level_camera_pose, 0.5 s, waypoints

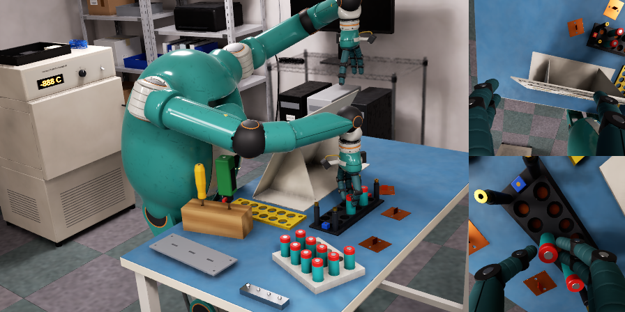R 269 727 1519, 1 100 2, -23 -2 97, 26, tips 0 -22 145, 12 20 146, -12 21 147. L 335 460 1870, 0 100 0, -50 0 -86, 126, tips 0 75 145, 12 -74 147, -12 -74 147. Base. Camera 793, -3 35 93, 100 8 0
R567682630501600502477498597026t500500500i500500500m500500500 L584615717500600500450500414126t500500500i500500500m500500500 B500500500

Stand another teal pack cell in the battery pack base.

R564670625501600501480499598028t500499500i500502500
